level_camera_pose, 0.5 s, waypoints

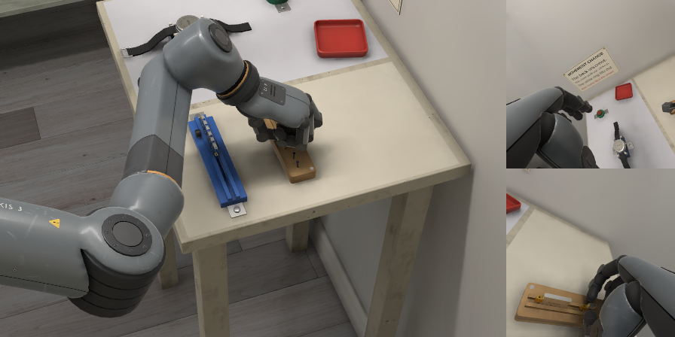R 51 924 850, 7 100 3, 100 -6 -8, 4, tips 18 32 108, 25 61 109, 6 44 75, -13 40 67. L -173 625 1015, 0 100 0, -84 0 -55, 96, tips 17 13 122, 29 -106 123, 6 -107 125, -18 -107 121. Base. Camera 1798, 0 76 65, 100 0 0
R513731462507600503600494492004t500500500i500500500m500500500r500500500 L457656504500600500416500445096t500500500i500500500m500500500r500500500 B500500500

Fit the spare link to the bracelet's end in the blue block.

R513731462506600503600494494000t500507500i500490500
